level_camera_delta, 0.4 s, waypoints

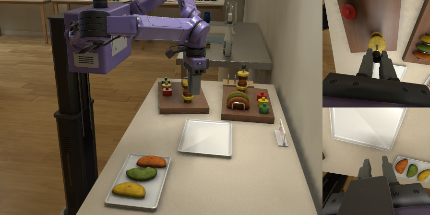R 116 434 1200, 0 100 0, 24 0 -97, 28. L 122 443 1549, 0 100 1, 98 1 -20, 19. Base. Camera 649, 0 39 92, 100 -1 0

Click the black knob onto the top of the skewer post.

R500500501 L499500496499500500481 B500500500
